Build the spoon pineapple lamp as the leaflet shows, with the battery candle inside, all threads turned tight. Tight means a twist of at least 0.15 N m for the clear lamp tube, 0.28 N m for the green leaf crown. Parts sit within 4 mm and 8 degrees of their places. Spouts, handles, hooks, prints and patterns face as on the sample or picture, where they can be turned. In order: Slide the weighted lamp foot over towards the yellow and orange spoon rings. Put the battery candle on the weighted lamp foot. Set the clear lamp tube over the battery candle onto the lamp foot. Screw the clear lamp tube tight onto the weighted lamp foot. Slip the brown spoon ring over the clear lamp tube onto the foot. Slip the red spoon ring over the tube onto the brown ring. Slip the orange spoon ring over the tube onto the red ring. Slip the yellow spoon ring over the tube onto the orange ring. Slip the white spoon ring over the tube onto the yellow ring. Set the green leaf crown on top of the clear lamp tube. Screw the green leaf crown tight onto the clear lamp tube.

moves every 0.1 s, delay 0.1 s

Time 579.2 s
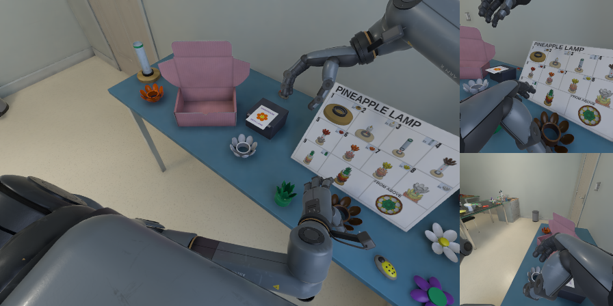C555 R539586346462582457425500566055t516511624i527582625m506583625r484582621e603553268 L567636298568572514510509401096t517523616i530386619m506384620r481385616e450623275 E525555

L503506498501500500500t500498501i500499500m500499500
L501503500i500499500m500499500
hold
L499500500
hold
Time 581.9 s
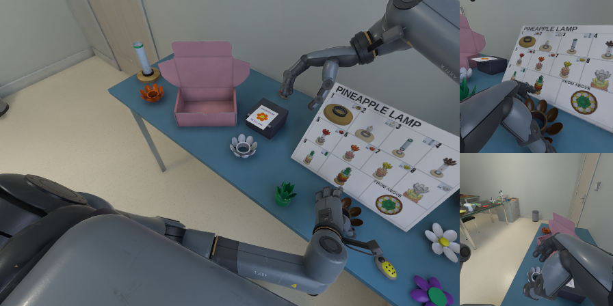C555 R539586346462582457425500566055t516511624i527582625m506583625r484582621e603553268 L580652300568572515510510401096t518512621i530385619m506391621r481385616e461622275 E525555

Lt501492503
hold
Lt500492503
Lt500491503
hold
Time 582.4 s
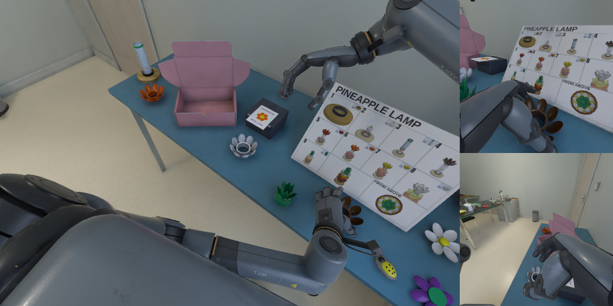C555 R539586346462582457425500566055t516511624i527582625m506583625r484582621e603553268 L580651300568572515510510401096t520511623i530385619m506390621r481385616e461622275 E525555

L500501500 E499500
E484499
E457496
E422493
E391491
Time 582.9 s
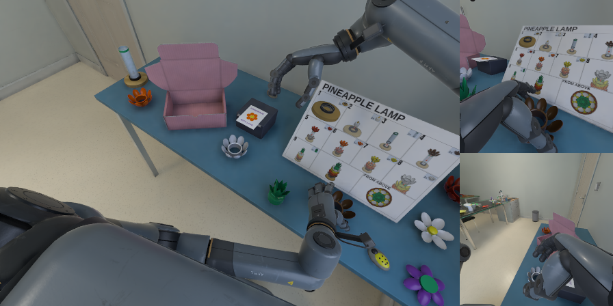C555 R527586350466582453419500559055t516511624i527582625m506583625r484582621e599553278 L573652307566572521520510403096t520510623i530385619m506389621r481385616e457623271 E519555

E369489
E359488
E362488
E379490
E408493
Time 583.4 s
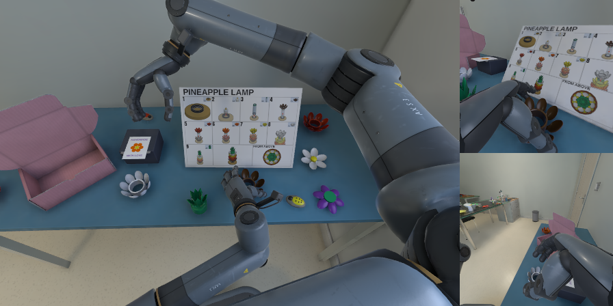C551 R444587340504582442400500494055t516511624i527582625m506583625r484582621e545554330 L506653337538572559578510438096t520510623i530385619m506389621r481385616e440624235 E480551

E444496
hold
hold
hold
hold
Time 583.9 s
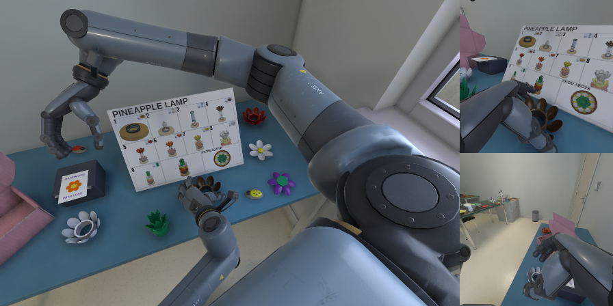C550 R418587323518582445405500468055t516511624i527582625m506583625r484582621e518554339 L479653336522572566591510459096t520510623i530385619m506389621r481385616e441624220 E465550

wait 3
Rt500495501i501507499m500503500
Rt500479499i502524495m500516498r499509500
Rt500464492i504536489m500531493r498520498
Rt501460483i504534486m500539486r496538489
Rt501472484i503524487m500533485r496538484
Ri502513491m500519489
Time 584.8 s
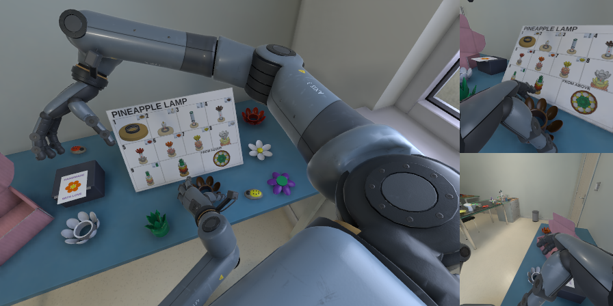C550 R418587323518582445405500468096t516478618i530617616m506612619r482604618e518554339 L479653336522572566591510460096t520510623i530385619m506389621r481385616e441624220 E465550

Rr499512492
Rt500497496
hold
hold
Re498512499
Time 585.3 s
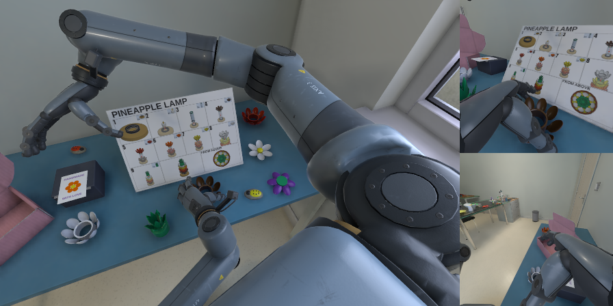C550 R418587323518582445405500468096t517463606i532630607m506631608r480630604e518554339 L479653336521572566591510460096t520510623i530385619m506389621r481385616e441624220 E465550

Re498527496
Re495532494
R500500500e493531492
Re491530490
Re489530487
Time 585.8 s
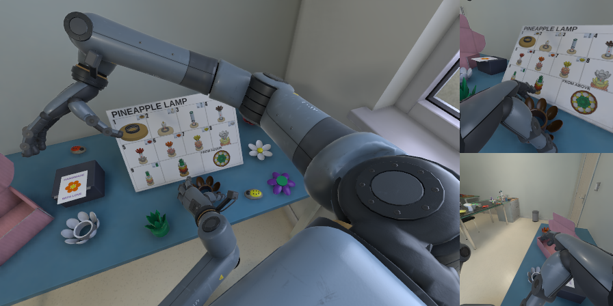C550 R418587323518582445405500469096t517463606i532630607m506631608r480630604e516566337 L479653335521572566591510460096t520510623i530385619m506389621r481385616e441624220 E465550

R500501500e486529485
Re488522487
hold
hold
hold
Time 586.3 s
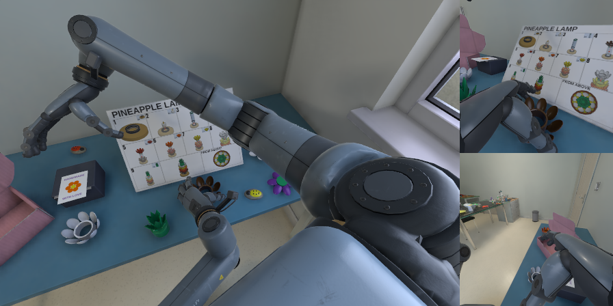C550 R418588323518582445405500469096t517463606i532630607m506631608r480630604e511579331 L479653336521572566591510460096t520510623i530385619m506389621r481385616e441624220 E465550

R508498510500503500500t500504502i500496503m500496503r500496503 L500490500
R516495522499507500500t500507507i499490508m500490508r501491508 L500479500
R525493533499512500500t500512510i499488510m500488510r501489510 L501471500
R531493540499515501500t500513509i499489509m500488509r501489509 L501470500
R535493543499516501500t499506504i500500499m500500499r501495503 L500473500e500499504
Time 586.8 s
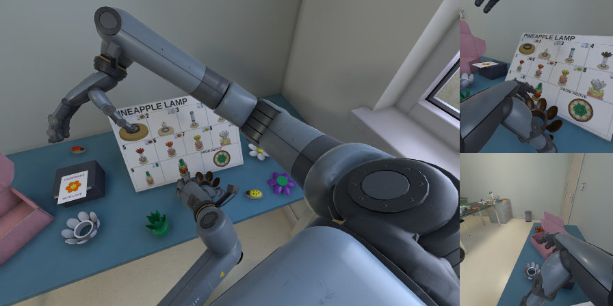C550 R425585333511581443402500481096t517472615i531620615m506621616r481621613e518579333 L479644335521572566591510459096t520510623i530385619m506389621r481385616e441624220 E465550

R536494544499517501500t499506503i500498500m500500499r500496502 L500479500e499499505
R536496543499518501500t500498499i500496503m500497503r500497502 L500488501
R536498542499518500500t500498498i500498502m500496503
R537499540499518500500t500498498i500496502m500495503
R538501539499519501500t500502500i500498501
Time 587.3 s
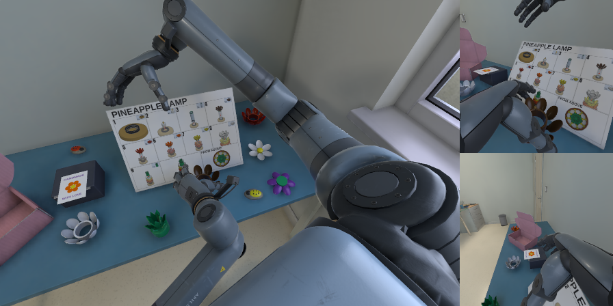C550 R444583356490580441401498514096t517477617i530615618m506616619r481615617e537582335 L479637336521572566591510460096t520510623i530385619m506389621r481385616e441624222 E465550

R537504536500519501500t500502502i500497502
R537506535500519501500t500509504i500493503m500497501
R537507533499519501500t500501500i500499500m500501500
R538509531499519501500i500502499m500501500
R538512529500518501500t500497498
